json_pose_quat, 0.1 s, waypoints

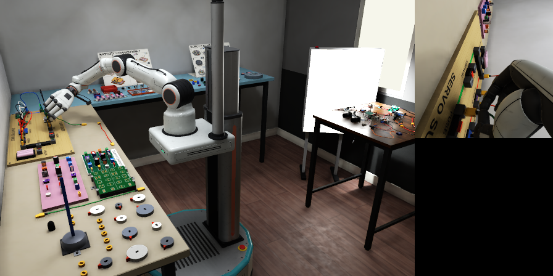R 610 -519 918, 78 -2 -62, 15 98 15, 0, tips 24 56 155, 27 73 157, 9 62 100, -14 58 88, -30 57 80. Base. Camera 604 1379 1516, -41 -82 -39, -89 45 -2
{"arm": {"position": [0.610, -0.519, 0.918], "rotation": [0.432, 0.100, 0.896, 0.035], "gripper": 0.000, "thumb": [0.024, 0.056, 0.155], "index": [0.027, 0.073, 0.157], "middle": [0.009, 0.062, 0.100], "ring": [-0.014, 0.058, 0.088], "little": [-0.030, 0.057, 0.080]}, "base": [0.000, 0.000, 0.000]}

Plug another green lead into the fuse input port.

{"arm": {"position": [0.611, -0.517, 0.914], "rotation": [0.431, 0.100, 0.896, 0.036], "thumb": [0.025, 0.060, 0.153], "index": [0.027, 0.069, 0.155], "middle": [0.009, 0.062, 0.099], "ring": [-0.014, 0.059, 0.087]}}
